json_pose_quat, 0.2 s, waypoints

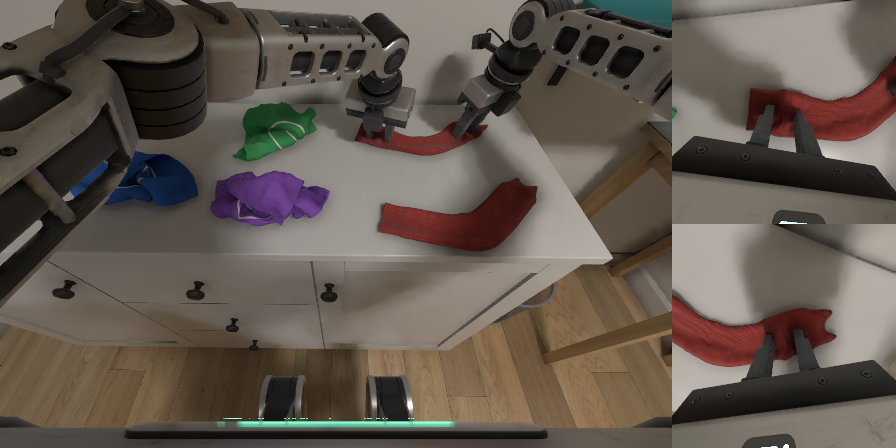R 619 -273 816, 18 11 -98, 52 -85 0, 28. L 601 -90 817, 35 -15 -92, -38 -92 0, 28. Base. Head 0 54. Camera 112 0 1176, 58 0 -81, 0 -100 0
{"right": {"position": [0.619, -0.273, 0.816], "rotation": [0.028, -0.957, -0.271, -0.102], "gripper": 0.028}, "left": {"position": [0.601, -0.090, 0.817], "rotation": [0.038, 0.962, -0.190, 0.190], "gripper": 0.028}, "base": [0.000, 0.000, 0.000], "head": [0.000, 0.948]}

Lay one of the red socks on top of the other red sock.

{"right": {"position": [0.619, -0.273, 0.814], "rotation": [0.029, -0.957, -0.270, -0.098], "gripper": 0.025}, "left": {"position": [0.601, -0.090, 0.816], "rotation": [0.039, 0.963, -0.190, 0.187], "gripper": 0.025}}
